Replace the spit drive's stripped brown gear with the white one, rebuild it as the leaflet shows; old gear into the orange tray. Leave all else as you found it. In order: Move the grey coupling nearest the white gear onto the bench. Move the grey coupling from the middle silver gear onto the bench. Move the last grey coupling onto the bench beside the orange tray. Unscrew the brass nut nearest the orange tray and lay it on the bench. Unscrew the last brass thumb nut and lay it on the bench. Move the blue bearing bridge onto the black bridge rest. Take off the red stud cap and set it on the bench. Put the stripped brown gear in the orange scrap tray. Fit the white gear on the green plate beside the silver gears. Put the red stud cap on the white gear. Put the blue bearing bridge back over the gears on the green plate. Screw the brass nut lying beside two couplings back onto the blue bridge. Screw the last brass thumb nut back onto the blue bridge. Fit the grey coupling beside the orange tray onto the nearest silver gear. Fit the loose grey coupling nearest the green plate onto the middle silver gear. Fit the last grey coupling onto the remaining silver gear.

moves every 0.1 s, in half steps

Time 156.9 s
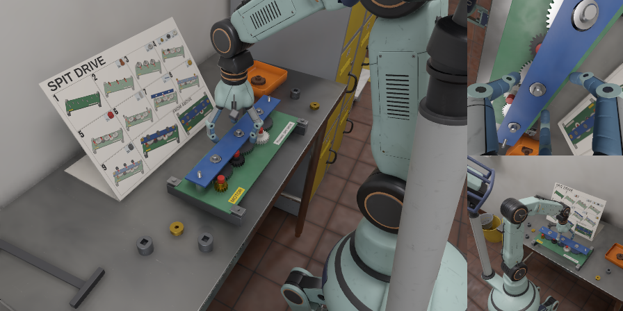C542 R502638424500600502414500550088t500447647i545526646m455526647e558533372

R492456483498460500500
R485446469498426500500t500506500i494497501m505497500
R473456447500408500500t500512500i489494501m510494500
R463476429500400500500t500512500i489494500m510494500
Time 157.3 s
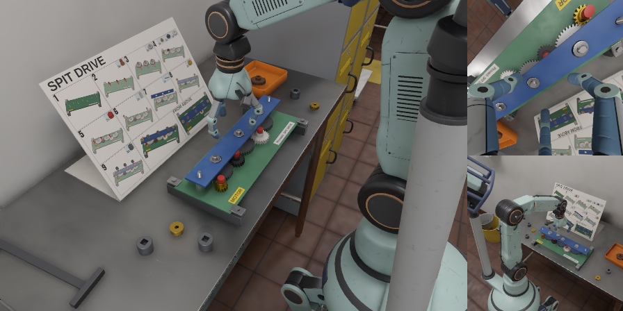C542 R499628417499600502400499505078t500453647i541524647m459524647e562531368

R461492419498394499500t500512500i490494500m510494500
R461502419498394499500t500512500i489494500m510494500
R459508419498396500500t500502500i498499500m502499500
R458510417498396500500t500506498i493496498m507496498
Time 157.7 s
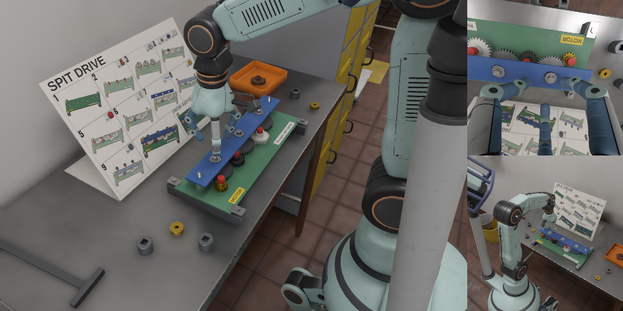C542 R490628399500600502427501432052t500466647i529517647m470517647e563531367

R461512419498396499500t500502500i499499500m501500500
R461514421496396499500t500506499i494496499m505497499
R459518421496396501500t500502501i498499501m502499501
R459524421498398500500t500502499i497498499m503498499
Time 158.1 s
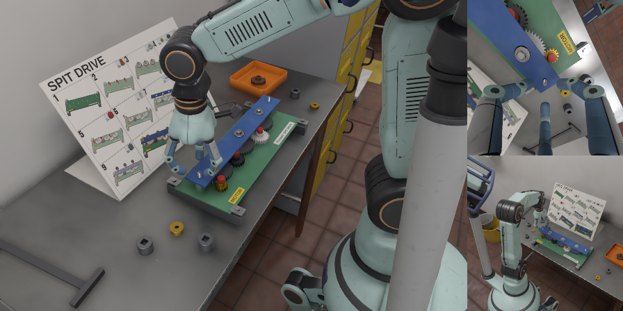C542 R481631381500600501497501400044t500470646i525515646m473515646e559532368

R462532423498396500500t500500501i500500501m501499501
R465540428498398500500
R471552439498400500500
R477560454498408500500
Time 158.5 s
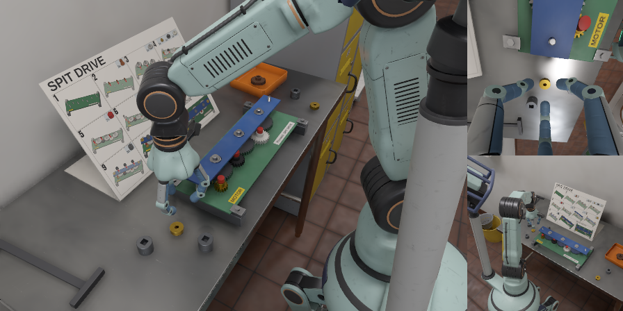C542 R474640366500600501569501427043t500470647i525515647m474515647e549535367

R486552475498430500500
R496538491498454500500
R501518498498478500500
R500506500
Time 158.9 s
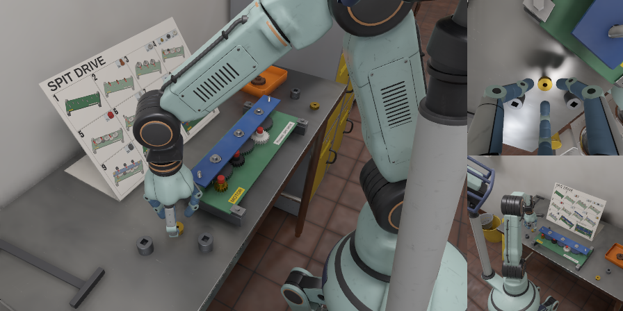C542 R472648362500600500591500458043t500470647i525515647m474515647e543537367

hold
hold
hold
R500506500
R500514498
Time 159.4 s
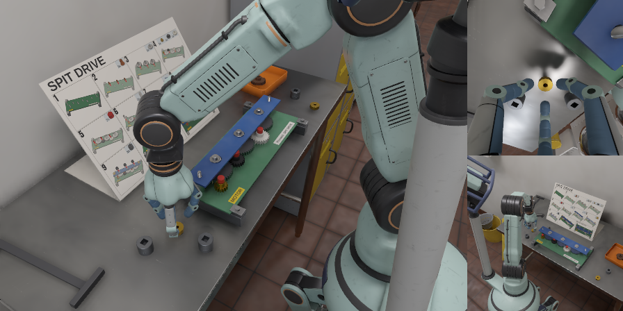C542 R472649362500600500591500458043t500470647i525515647m474515647e543537367

R500524498
R500530500t500506500i495497500m505497500
R500528502
R500520500t500507500i495497500m505497500
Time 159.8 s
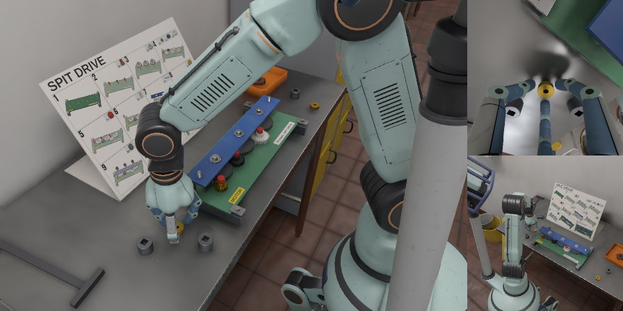C542 R472655362500600500591500458035t500475647i522513647m478513647e540538367

Rt500507500i495497500m505497500
R500502500t500506500i495497500m505497500
Rt500507499i495497499m505497499
Rt500504498i495497498m504498498
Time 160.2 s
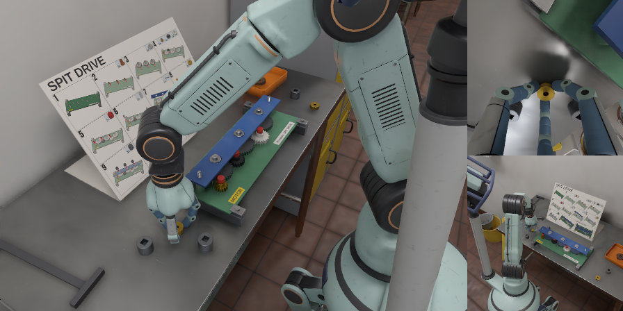C542 R472656362500600500591500458026t500481648i519511648m481511647e539539367

Rt500510496i488493494m512493494
Rt500515492i481489489m519489489
Rt500517492i478487487m521488488
hold
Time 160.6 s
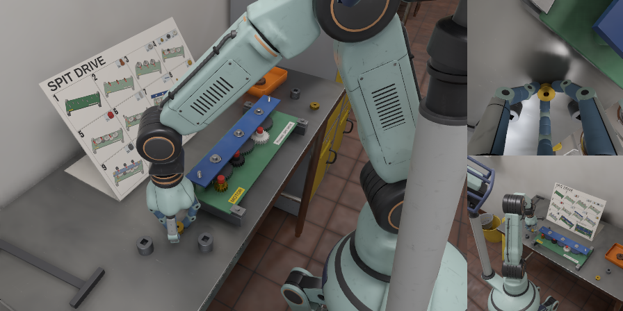C542 R472656362500600500591500458023t500483646i518511647m483510646e539539367

hold
R500490500
R500476500
R503456505500502500500
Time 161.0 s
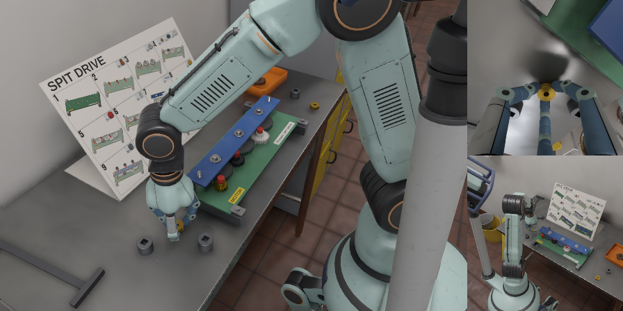C542 R472653362500600500591500458023t500483646i518510647m483510646e540538367

R507438513500504500500
R515430529500506500500
R523428546500508500500
R530436561500508500500
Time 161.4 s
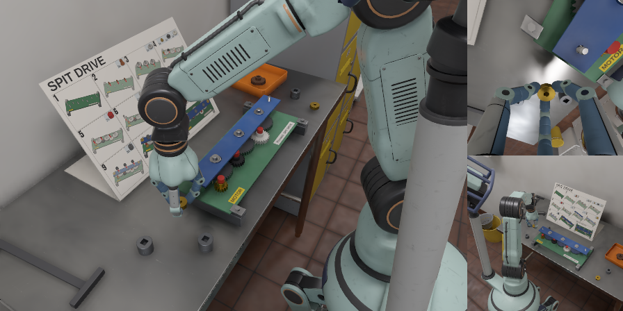C542 R475639368499600500589500454023t500483646i518510647m483510646e551534368

R536448568501508498500
R535460564501508498500m520490489
R527472553500506498500
R519490537500504500500
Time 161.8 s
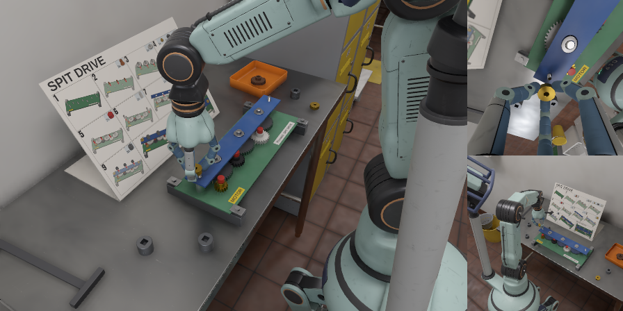C542 R482630381500600499586500449023t500483646i518510647m483510646e560532368

R511504520502504500500
R504506507
hold
hold
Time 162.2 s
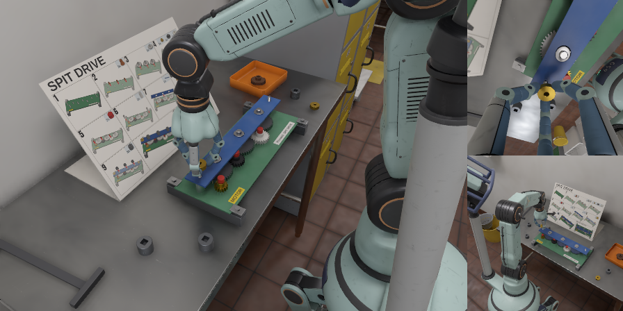C542 R484630384500600500585500448023t500483646i518510647m483510646e561531368

hold
hold
R498502500
R496506501
R498508500
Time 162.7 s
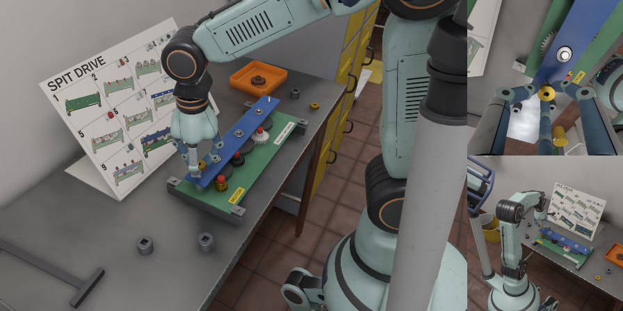C542 R483631384500600500585500448023t500483646i518510647m483510646e560532368

R500510502
R500512502
R500510500
R500506500
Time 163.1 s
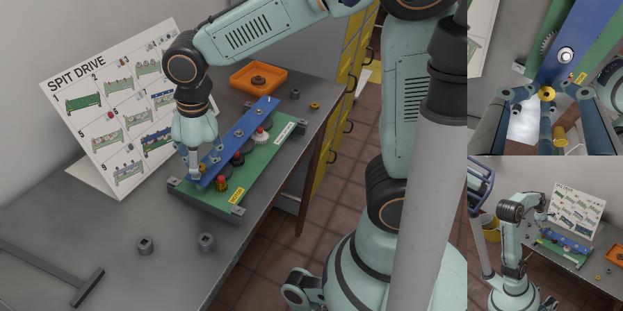C542 R483633384500600500585500448022t500483646i518510647m483510646e559532368

R500504500
R500502500
hold
hold
R500504500
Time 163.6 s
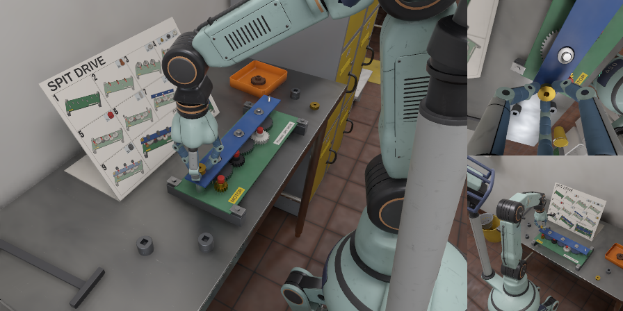C542 R483634384500600500585500448022t500483646i518510647m483510646e559532368

R500510500500508500500
R500508502500548500500
R500502502500592500500
R501500504500614500500
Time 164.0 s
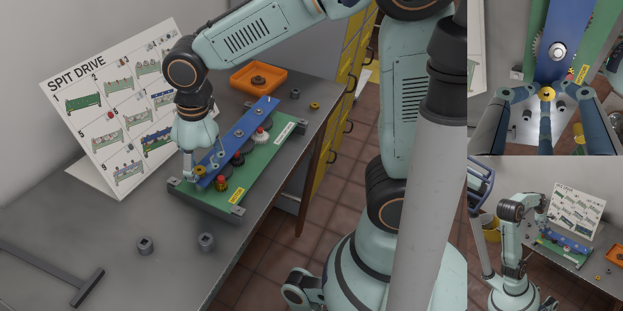C542 R483635384500600500562500422023t500483646i518510647m483510646e558532369

R503500503502620500500t500515492i477488486m520490489
R502500501502618500500
R502500501502618500500
R502500501500620502500
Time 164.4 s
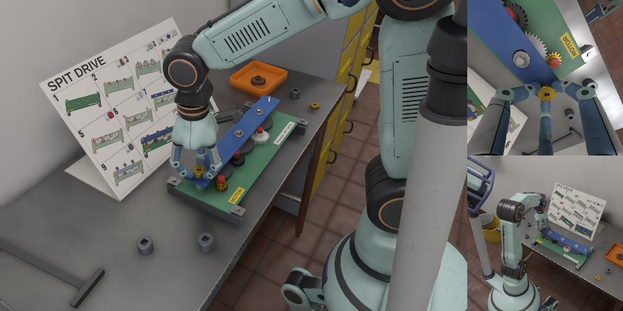C542 R484635385500600500477500403022t500483646i518511647m483511646e558532369

R502500500500618502500
R502500500502618500500
R502500500502616500500
R501500498500618500500
